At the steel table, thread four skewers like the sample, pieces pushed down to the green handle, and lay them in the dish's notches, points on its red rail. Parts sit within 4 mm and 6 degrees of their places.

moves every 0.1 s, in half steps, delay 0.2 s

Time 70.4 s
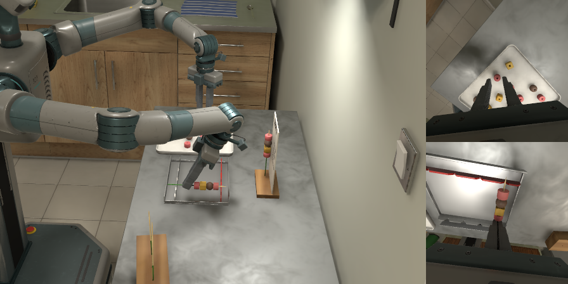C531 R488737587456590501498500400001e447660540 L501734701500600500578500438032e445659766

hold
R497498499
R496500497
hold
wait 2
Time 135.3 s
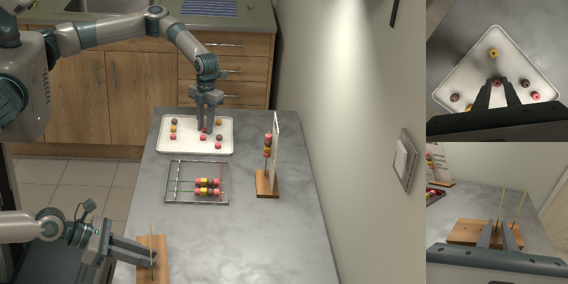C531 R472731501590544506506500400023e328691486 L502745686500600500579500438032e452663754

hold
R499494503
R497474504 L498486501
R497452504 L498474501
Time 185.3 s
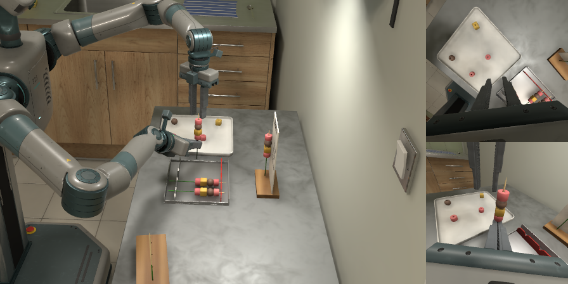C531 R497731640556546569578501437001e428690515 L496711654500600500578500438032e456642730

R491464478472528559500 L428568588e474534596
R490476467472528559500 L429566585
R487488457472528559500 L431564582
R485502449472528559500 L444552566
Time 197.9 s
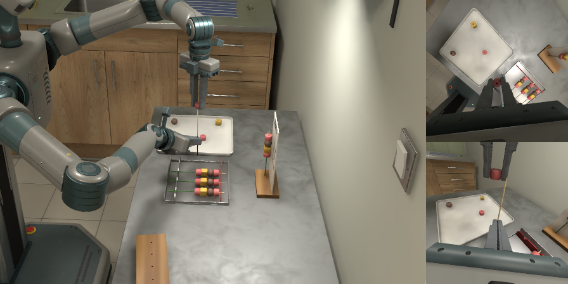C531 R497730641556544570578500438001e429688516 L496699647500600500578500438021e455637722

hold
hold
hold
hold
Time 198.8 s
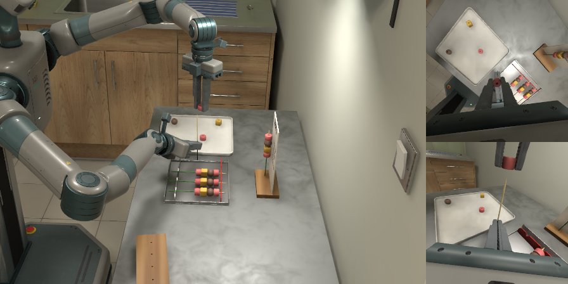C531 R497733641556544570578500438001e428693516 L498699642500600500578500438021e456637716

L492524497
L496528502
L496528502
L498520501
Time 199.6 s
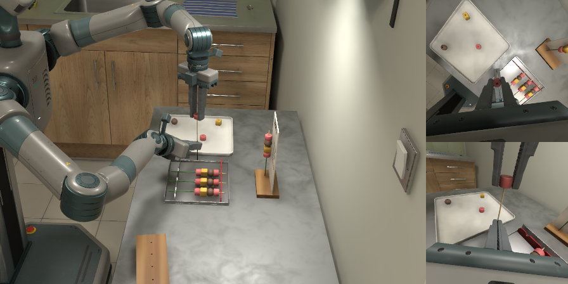C531 R497733641556543571578500438001e428693515 L495705638500600500578500438021e457640715

hold
hold
L496502502
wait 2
L499486503
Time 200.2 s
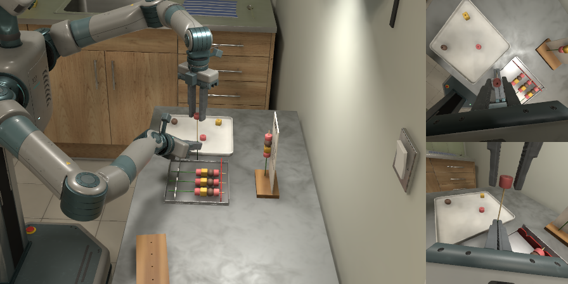C531 R497733641556544570578500438001e428693516 L495705638500600500578500438031e457640715

L499466503
L499458503
hold
hold
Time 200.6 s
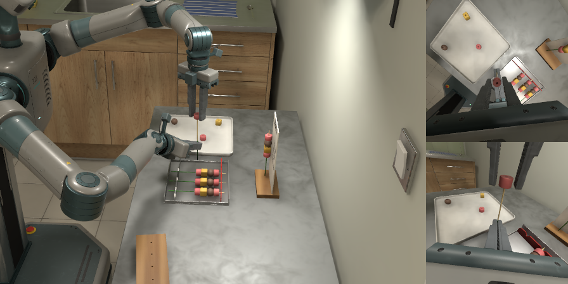C531 R497733641556544570578500438001e428693516 L495704639500600500578500438031e457639715

hold
hold
L498498501500500500477
hold
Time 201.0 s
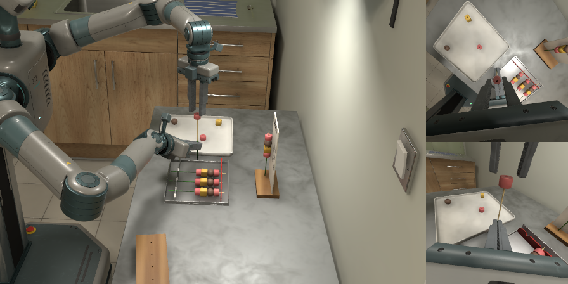C531 R497733641556544570578500438001e428693516 L495700639500600500578500438031e456638715

hold
L497498504
L497500504
L497512504e502504499
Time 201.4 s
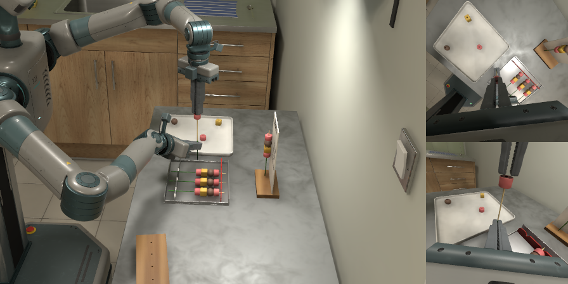C531 R497733641556544570578500438001e428693516 L495700638500600500578500438007e456638714

L499526503
L499536503
L499540503
R499500503 L500546504
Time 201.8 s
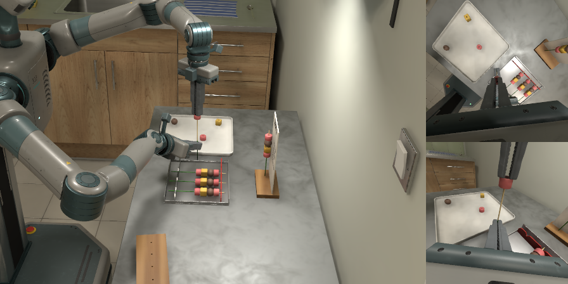C531 R497733641556544570578500438001e428693516 L495701638500600500578500438007e456638715

L500550504
L502554504
L502556504
L502558504
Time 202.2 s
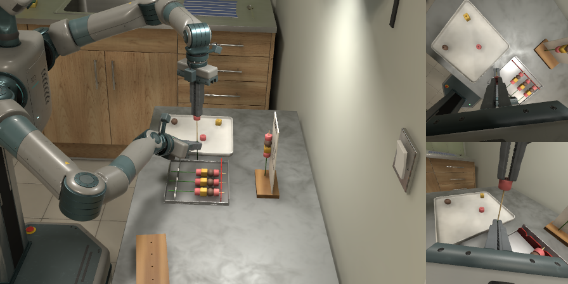C531 R497733641556543570578500438001e428694516 L495702638501600499578499438007e457638715

R499500503 L501560506
L501560506
L501562506
L500564504
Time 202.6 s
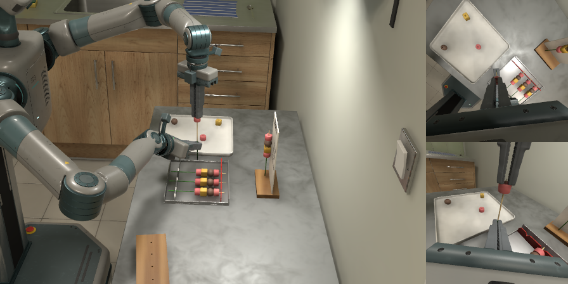C531 R497733641556543570578500438001e428694516 L495704638501600499578499438007e457639715

L500564504
L500566504
L500566504
L500568504
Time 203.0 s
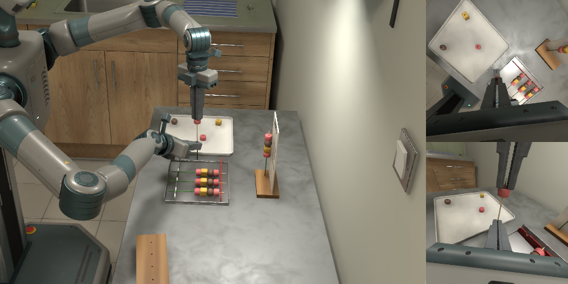C531 R497733641556544570578500437001e428693516 L495706638501600499579499438007e457640715

L501568506
L501568506
L501568506
L500568504
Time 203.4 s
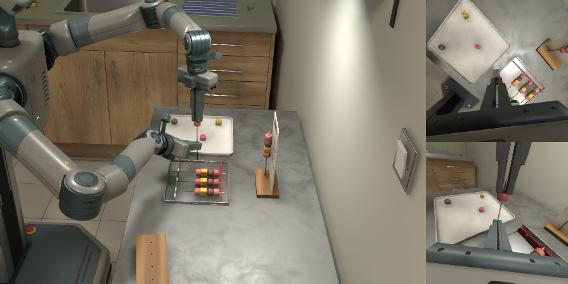C531 R497733641556544570578500437001e428693516 L495708639501600499579499438007e458642715

L500570504
L500570504
L501570506
L501570506
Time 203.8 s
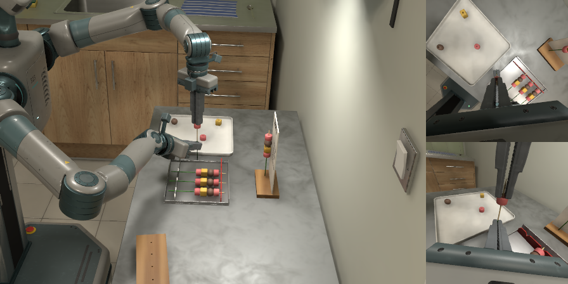C531 R497733641556544570578500437001e428693516 L495710639501600499578499438007e458643715

L501570506
L500570504e507530501
L500570504
L500570504
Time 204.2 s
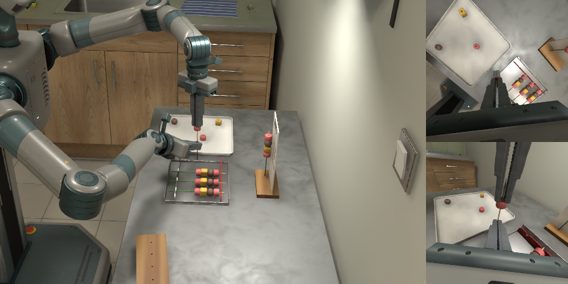C531 R497733641556544570578500437001e428693516 L495712639501600499578499438007e458644716

L500570504
L501570506
L501570506
hold
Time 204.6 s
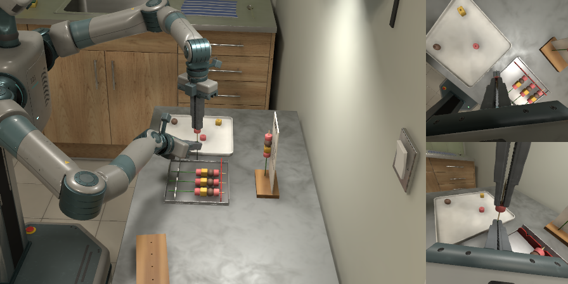C531 R497733641556544570578500437001e428693516 L495714639501600500578499438007e459645716

L500562504
hold
L500554504
hold
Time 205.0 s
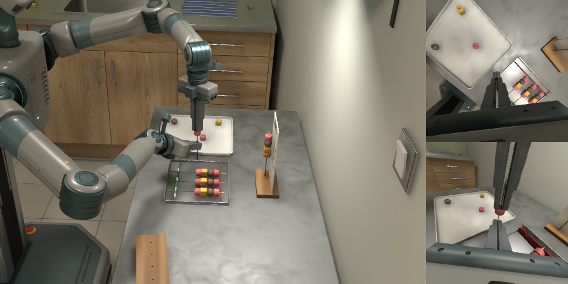C531 R497733641556544570578500437001e428693516 L496717639501600500578499438007e459646716

hold
hold
hold
L500544504
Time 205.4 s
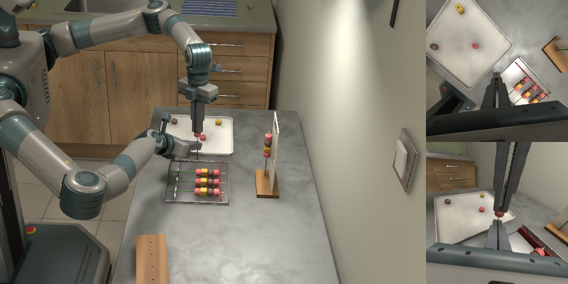C531 R497733641556544570578500438001e428693516 L496718639501600500578499438007e459647716

L500548504
L500550504
L500554504
L500556504
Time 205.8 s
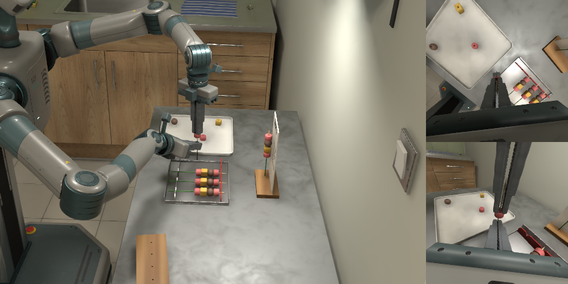C531 R497733641556544570578500438001e428693516 L496719639501600500578499438007e459647716

L500558504
L501560506
L501560506
L501558506
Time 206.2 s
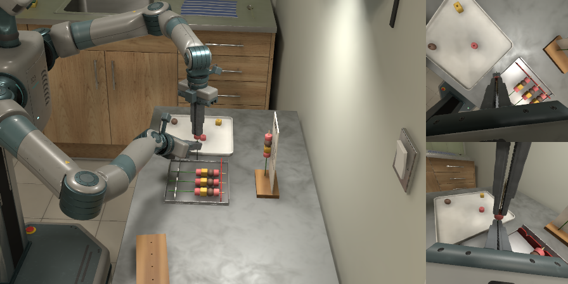C531 R497733641556544570578500437001e428693516 L496720639501600500578499438007e459648716

hold
hold
L500542504
L500514504
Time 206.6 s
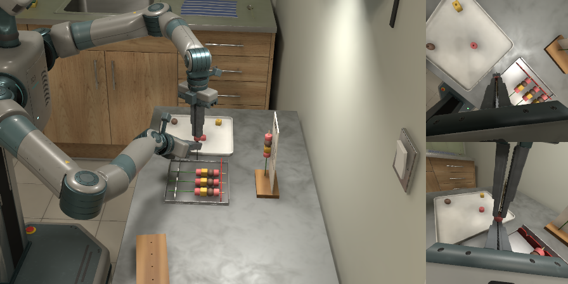C531 R497733641556544570578500438001e428693516 L496722639501600500578499438007e460649716

L499488503
L499480503
hold
hold
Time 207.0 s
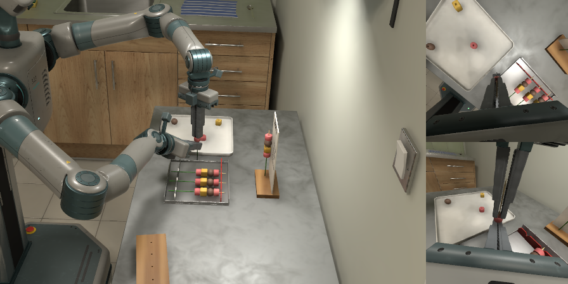C531 R497733641556544570578500438001e428692516 L496722639500600500578500438007e460649716

hold
hold
hold
L514498524500500500521
L531498547e499504525
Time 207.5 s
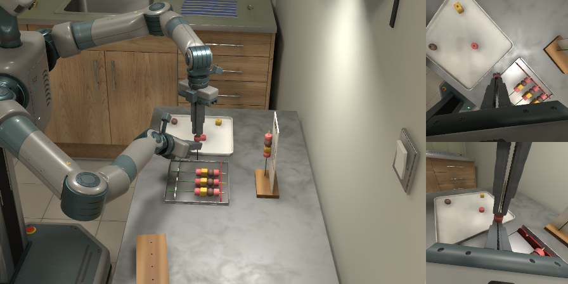C531 R497733641556544570578500438001e428693516 L496720639500600500578500438007e459648716

L544502579500496500500e498508546
L546510600500492500500e496512563
L542520615500486500500e492518578
L536528625500482500500e490522586
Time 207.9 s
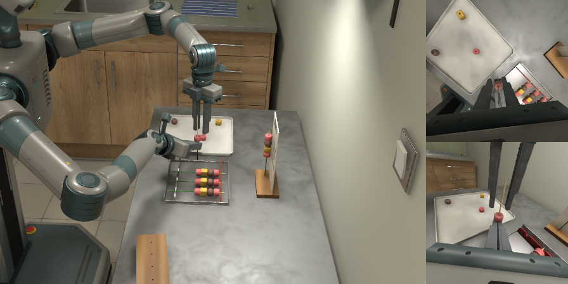C531 R497733641556544570578500438001e428693516 L499720643500600500578500438028e459648720

L532532630500482500500e487526589
L530534630500482500500e483524587
L530534630500480500500
L530534630500480500500
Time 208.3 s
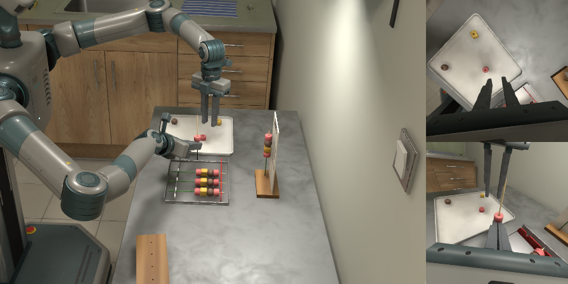C531 R497733641556544570578500438001e428693516 L506724664500600500584500445028e457651734

L529534629500480500500
L529532624500482500500
L525526602502484499500e481518550
L516520577502488499500e488514533
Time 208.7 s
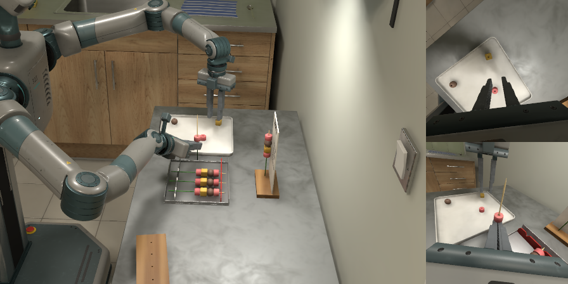C531 R497733641556544570578500438001e428693516 L511730686500600499589500455028e453655748

L509510545e496506513
hold
hold
hold
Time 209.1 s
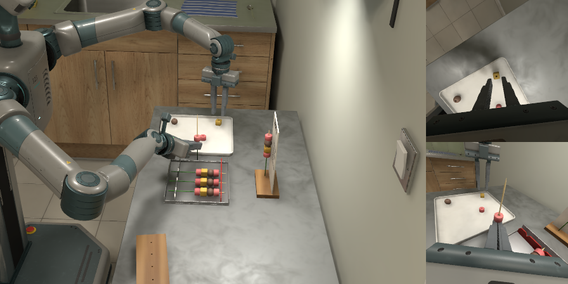C531 R497733641556544570578500438001e428693516 L515733700500600500592500462028e450657756

hold
L498522501500496500500
L498546501500492500500
L496564502
L498562501
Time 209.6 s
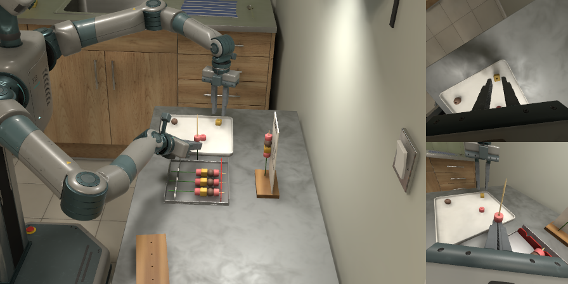C531 R497733641556544570578500438001e428693516 L515734701500600500593500463028e450657756

L498542501
hold
hold
hold
